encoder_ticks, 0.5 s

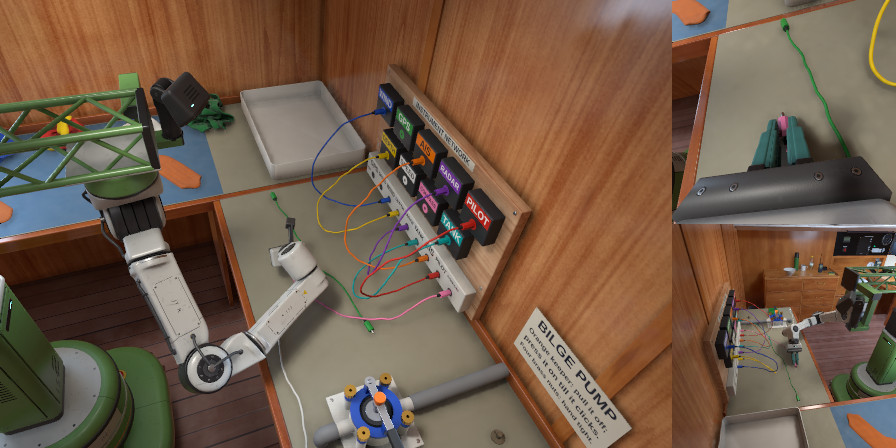R joints 83 58 -102 115 -83 67 -62, 670 60 819, 2 74 -67, 100 -3 0, 14. Torso joints 332. Base. Camera 453 -827 1865, 28 64 -71, 94 -34 5
2993,2706,885,3351,1104,2809,1344,14,332,0,0,2048

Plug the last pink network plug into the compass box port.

2986,2736,928,3374,1128,2813,1392,0,332,0,0,2048
